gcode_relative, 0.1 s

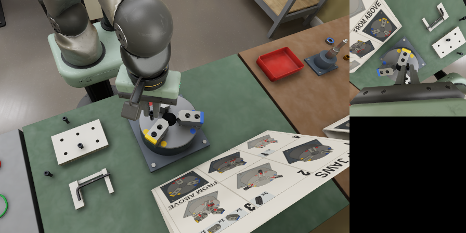R 489 89 194, 6 1 -100, -56 -83 -4, 10. Base. Camera 692 3 618, -36 27 -89, 45 89 9

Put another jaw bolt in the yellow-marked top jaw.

G91 G1 X4.1 Y4.8 Z-6.5 A-0.5 B0.8 C-0.1 S0.0
